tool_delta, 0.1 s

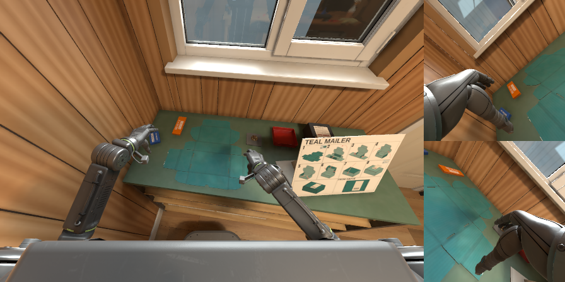R 159 588 299, -1 98 19, -5 -19 98, 81, tips 13 -10 103, 18 89 104, 3 89 105, -11 90 102, -24 88 86. L -248 493 361, 7 93 36, -16 37 -91, 81, tips 13 10 103, 18 -89 104, 3 -89 105, -11 -90 102, -24 -88 86. Base. Head 0 54. Camera 720, 0 81 59, 100 0 0

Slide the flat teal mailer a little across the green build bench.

R499495526500500500484t500511501i500487501m500488500r500488500l500492504 L509491540487500503484t500489501i500513501m500512500r500512500l500508504 B500500500 E500500
